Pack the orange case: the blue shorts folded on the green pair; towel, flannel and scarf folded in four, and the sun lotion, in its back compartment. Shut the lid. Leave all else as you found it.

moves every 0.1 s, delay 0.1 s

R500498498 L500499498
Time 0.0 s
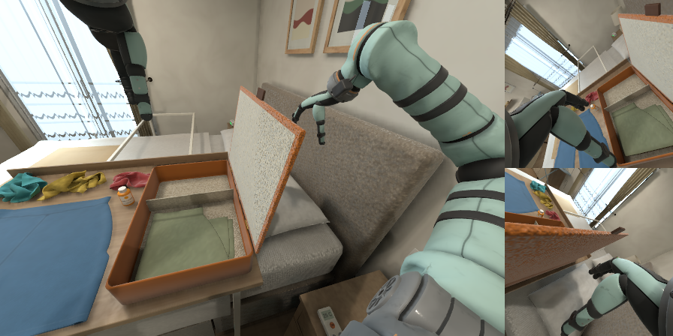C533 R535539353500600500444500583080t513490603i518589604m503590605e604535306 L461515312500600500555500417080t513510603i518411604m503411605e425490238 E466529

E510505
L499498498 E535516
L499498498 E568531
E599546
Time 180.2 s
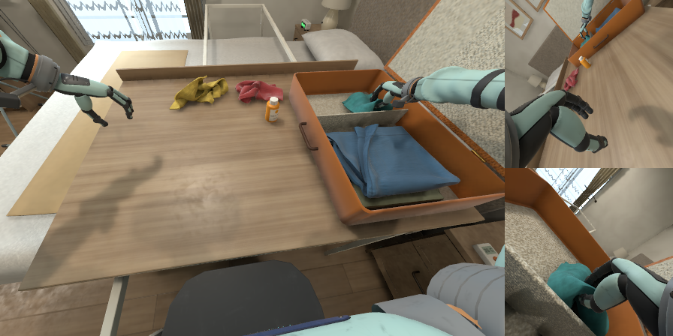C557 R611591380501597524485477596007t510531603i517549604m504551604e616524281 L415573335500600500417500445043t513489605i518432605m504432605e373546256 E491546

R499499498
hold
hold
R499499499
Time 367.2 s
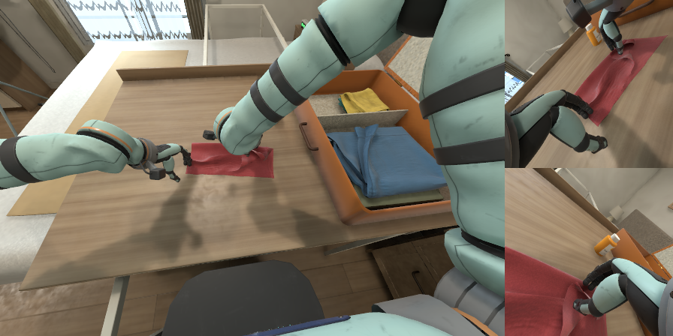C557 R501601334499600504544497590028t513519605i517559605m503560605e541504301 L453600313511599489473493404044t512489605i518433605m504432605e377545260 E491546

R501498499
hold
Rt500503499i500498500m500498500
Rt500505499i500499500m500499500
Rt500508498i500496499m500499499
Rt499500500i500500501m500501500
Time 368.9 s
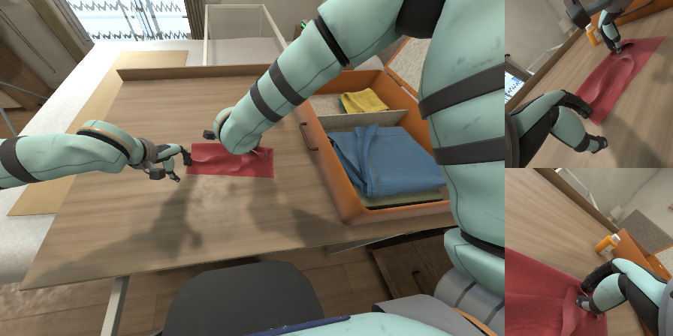C557 R501601335499600504544497590012t513527604i518551604m503554605e541504301 L453600313511599489473493404044t512489605i518433605m504432605e377545261 E491546

R501499499t500503500i500498500m500498500
Rt500499501i500501501m500499501
hold
Rt500504499i500497499m500498499
Rt500504500i500496500m500495500
Rt500503499i500498499m500499499
Rt500500501i500500501m500499500
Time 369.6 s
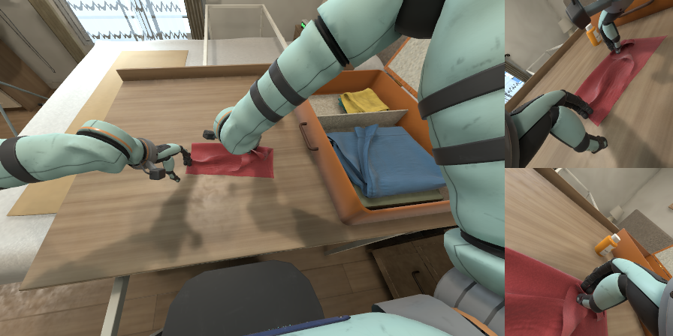C557 R501601335499600504544497590008t513529604i518549605m503550605e541504301 L453600313511599489473493404044t512489605i518433605m504432605e377545261 E491546

R501499500t500501500i500499500m500499500
Rt500504499i500497499m500498500
Rt500501500i500499500m500501500
Rt500504499i500498499m500500499
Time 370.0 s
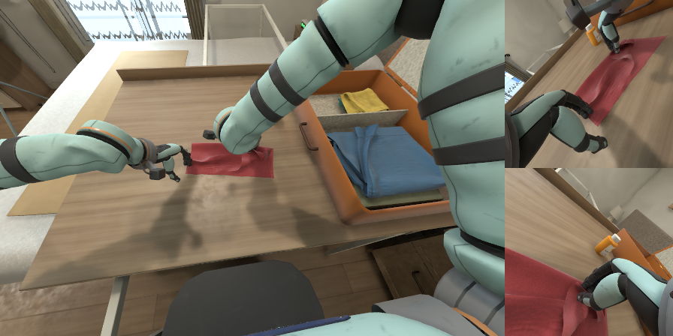C557 R501601335499600504544497590003t513532604i518547605m503549605e541504301 L453600313511599489473493404044t512489605i518433605m504432605e377545260 E491546

R500498499t501507498i500496499m500498499
Rt501508497i500494498m500497499
hold
Rt500506498
hold
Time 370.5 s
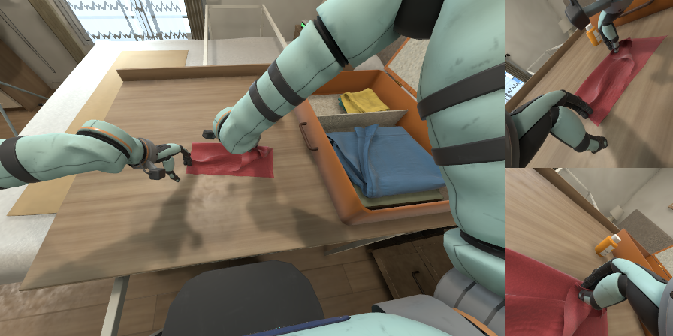C557 R500601335499600504544497590000t513535603i518545604m503547604e541504301 L453600313511599489473493404044t512489605i518433605m504432605e377545261 E491546

Rm500499500
Rt501506498
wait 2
R502496498501496501500t501506498
R504492496501492501500
R505489494500487500500m500499500
R506488493500483500500
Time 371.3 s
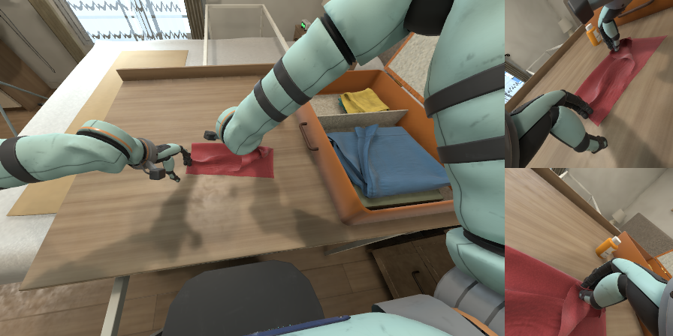C557 R501600334498600505539496592000t513535603i518545604m503547604e543503301 L453600313511599489473493404044t512489605i518433605m504432605e377545260 E491546

R507490492500482500500
R507492492500483500500i499495498m500498499
R506494492500483500500
R507496491501482500500
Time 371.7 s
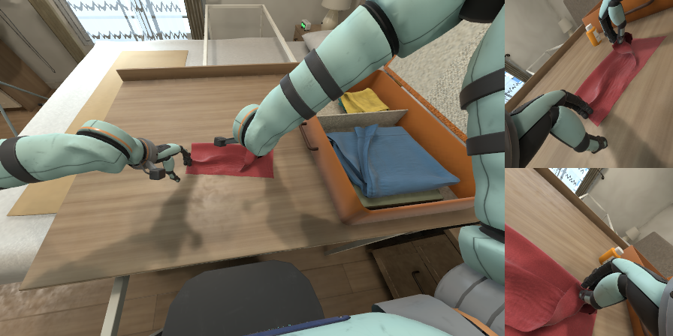C557 R503596332497600505514496599000t513535603i518545604m503546604e554500301 L453600313511599489473493404044t512489605i518433605m504432605e376545261 E491546

R508497491501482500500t501507498
R508497490501482501500e534512503
R508498490501482501500e535512502
R509498491501483500500i499494498e529509499
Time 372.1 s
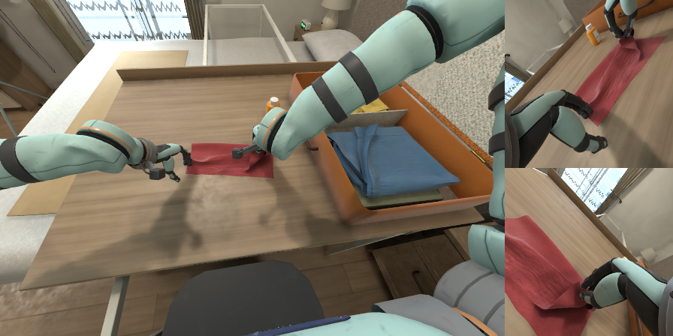C557 R506595328495600505486494599000t512536603i518546604m503546604e567502301 L453600313511599489473493404044t512489605i518433605m504432605e377545261 E491546

R507498493501487500500
R505499494501491500500
R503499496
R501499498500499500500
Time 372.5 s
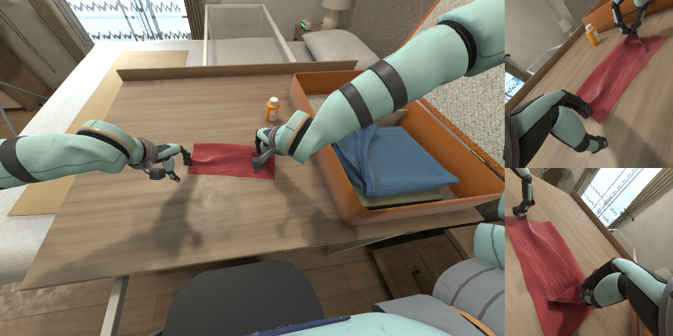C557 R509595325494600506466493594000t512536603i517546605m503546604e577505300 L453600313511599489473493404044t512489605i518433605m504432605e376545261 E491546

hold
hold
hold
R503498497500497500500
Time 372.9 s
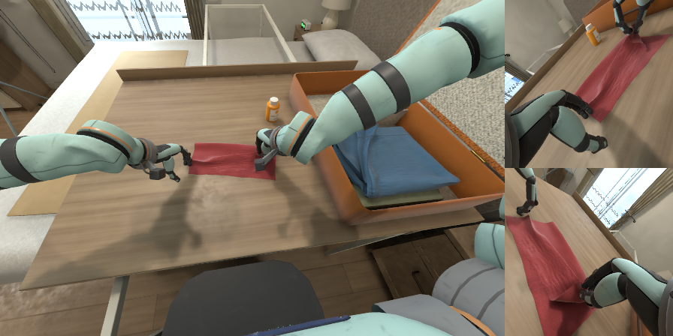C557 R509595325494600506465493593000t512536603i517546605m503546604e577505300 L453600313511599489473493404044t512489605i518433605m504432605e376545261 E491546

R505499495500493501500
R507500493500490501500
R509501492501488500500
R510503491501487500500
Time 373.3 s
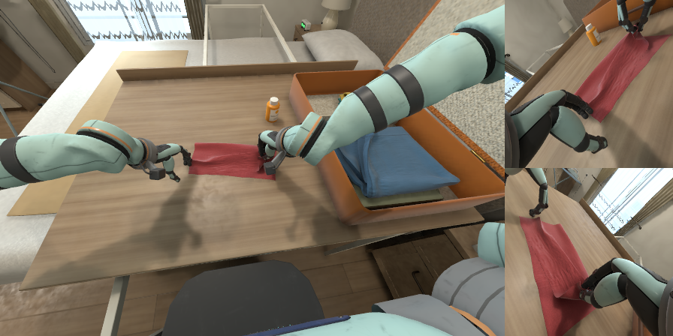C557 R511595322493600505452492588000t512536603i517546605m503546604e584507299 L453600313511599489473493404044t512489605i518433605m504432605e376545261 E491546

R510503490500487501500
R509504489500487501500
R509506489501487501500
R509508489501488501500
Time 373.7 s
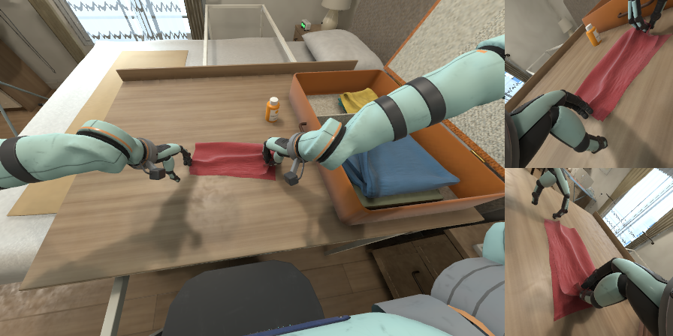C557 R515598318491599505436490576000t512536603i517546605m503546604e593511296 L453600314511599489473493404044t512489605i518433605m504432605e376545261 E491546

R508509489501489500500e512508497
R507507492500491500500e508505497
R504505495500494501500i500494498e504504499
R502502497500497501500e502503500
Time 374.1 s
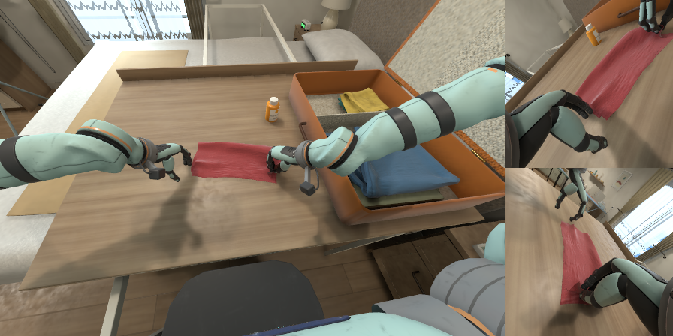C557 R518601315489599504426489567000t512536603i517545605m503546604e598514294 L453600313511599489473493404044t512489605i518433605m504432605e376545261 E491546

R501500498500499500500
hold
hold
R500498499499500498500
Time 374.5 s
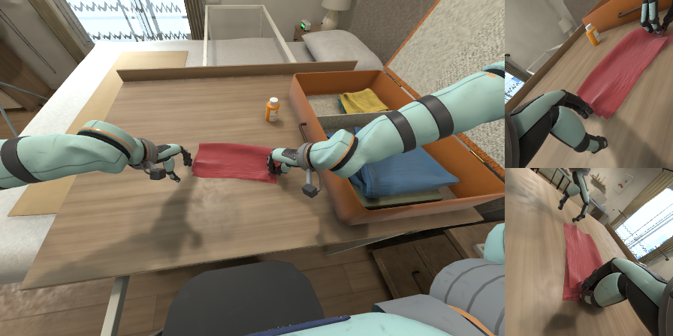C556 R518602315489599504426489566000t512536603i518545605m503546604e598514294 L453601314511599489473493404044t512489605i518433605m504432605e376545261 E491546

R500497499498500497500t502504499i500497499m500499500
R500497499496500496500t501497500i500502500m500502501
R501498498495500495500t501494501i500504500m500503501e486489502 L499498499
R501498497495500494500t501489501i500509501m500507501 L499497499
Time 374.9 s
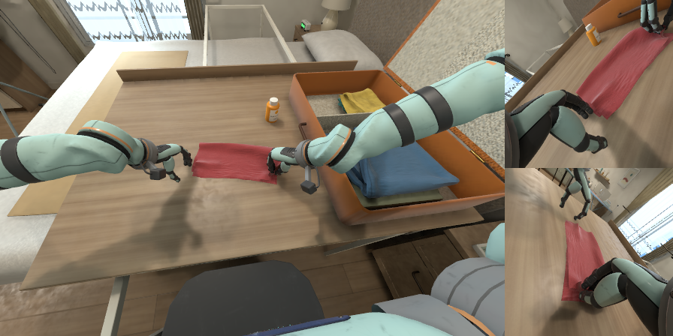C556 R518602315494600500425496566000t512534603i518546605m503547605e595511295 L453601314511599489473493404044t512489605i518433605m504432605e376545261 E491546

R502497497495500494500t500494501i500505501m500503501e487486500
R502497496495500495500t500492500i500507500m500507500 L500497498
R503497495495500495500t500498500i500501500m500502500e487487499 L499496499
R504497495496500494500t500494500i500506500m500507500e485486499 L499495499
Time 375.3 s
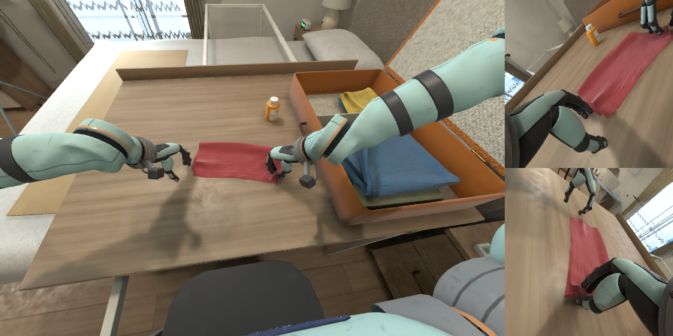C557 R519601313503600492425507566016t512525604i518554605m503554605e590505294 L453599313511599489473493404044t512489605i518433605m504432605e376545260 E491546

R504497494496500494500t500498500i500502500m500502500e486487499 L499495499
R505497491496500495500t500493500i500507500m500507500e493492498 L497493498
R507497489497500496500t500498500i500502500m500501500e502497497 L496490498
R508497487498500497500t500493500i500506500m500506500e508502497 L493484498
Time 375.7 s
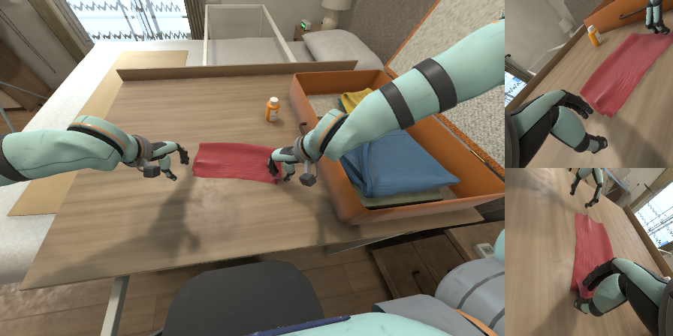C557 R522600309511598486426518565027t512520604i518560605m503560606e587500293 L451597313511599489473493404044t512489605i518433605m504432605e375542259 E491546

R507495488499499499500t500498500i500501500m500501500e512504496 L490478498501501500500
R501489495501496502500t500493500i500506500m500506500e513505495 L487476497503503499500
R494483503503494504500t500498500i500502500m500501500e514504494 L485476497504504499500
R489482508504492505500t500494500i500507500m500506500e509505497 L485478498504504499500
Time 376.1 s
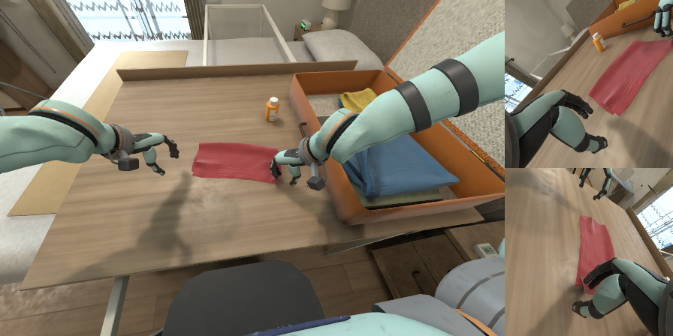C556 R522596308510599487423516561037t512514604i518564606m503564606e593502290 L445587313512599493470497405044t512489605i518433605m504432605e372536251 E491546

R486485512504490505500t501499500i500501500m500502500e504504501 L486480498504504499500
R483489514503488504500t501494500i500506500m500506500e495504506 L487483499504504499500
R479493513502486503500t500498500i500501500m500502500e489505511 L489486499504503498500
R477494513502486502500t500495500i500504500m500504500e484504513 L491488499503502498500
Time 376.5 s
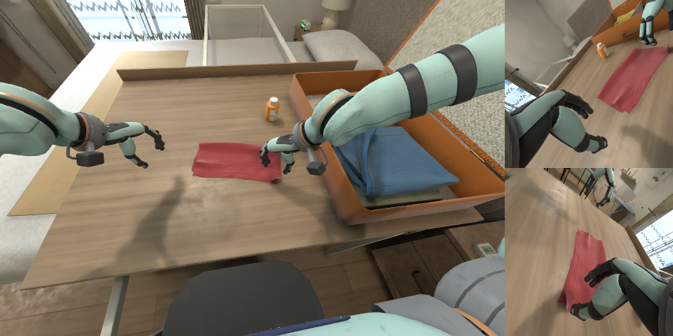C557 R516591313506600492414509549045t513511605i518568606m503568606e593502291 L440581313513599498465502406044t512489605i518433605m504432605e370533244 E491546

R477495513502486502500t500498500i500502500m500502500 L493489499503502499500
R477497513502487502500t500497500i500503500m500503500 L494491499503502499500
R476498512502488502500 L495493499502502499500
R476498512502489502500t500498500i500502500m500502500 L497495499502501499500
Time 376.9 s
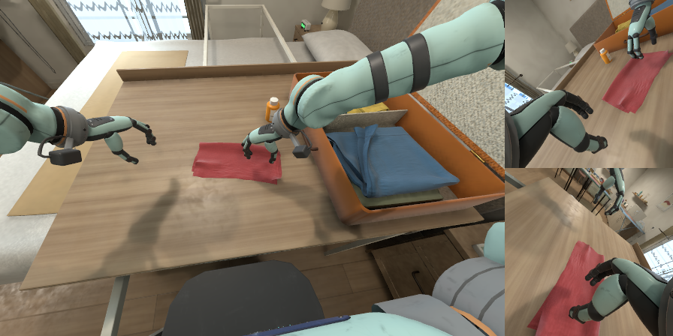C556 R505590319505600496405506531051t513508605i518571606m503571606e586505297 L437577313516599502462507408044t512489605i518433605m504432605e369531239 E491546

R478498512502490502500t500498500 L499496499502501499500
R482498508502492501500 L500497499
R488498504501495501500 L500498499501501500500
R495498502
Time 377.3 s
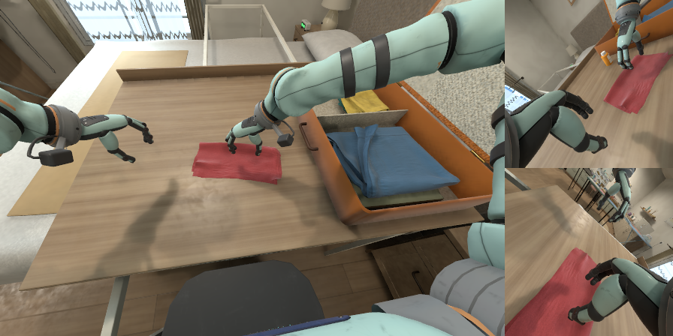C557 R496590324504600499402504517054t513506605i518573606m503573606e580512303 L436576313517599504461510409044t512489605i518433605m504432605e369530236 E491546

R499499500
R501499499
hold
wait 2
R499502501501498501500
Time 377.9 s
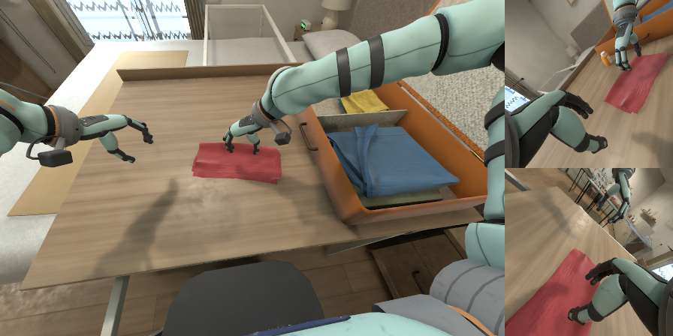C556 R495590325503600499402504517054t513506605i518573606m503573606e580513304 L436576313517599504461510409044t512489605i518433605m504432605e368530236 E491546

R497506502501497502500
R495509504500496502500
R495512504500495502500
R495514503500495503500
